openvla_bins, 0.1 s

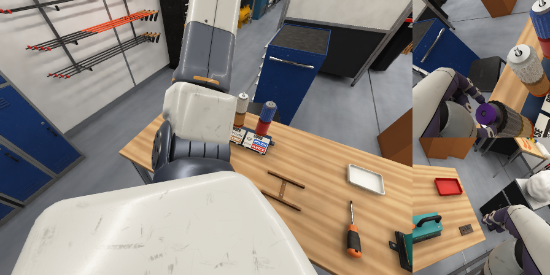R 576 201 81, 0 65 76, 98 -15 13, 96, tips 15 -12 123, 21 106 124, 4 106 125, -13 107 122, -28 104 102. L 59 -238 744, 0 65 76, -90 33 -28, 22, tips 15 -21 125, 15 -73 126, 7 -44 74, -10 -40 65, -22 -39 58. Base. Head 79 49. Camera 648, 0 -65 -76

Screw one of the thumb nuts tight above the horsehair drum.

128 128 128 128 128 128 255 128 128 128 128 128 128 128 128 128 128 128 128 128 128 128 128 128 128 128 106 101 59 128 128 128 128 128 128 128 128 128 128 128 128 128 128 129 128 128 128 128 128
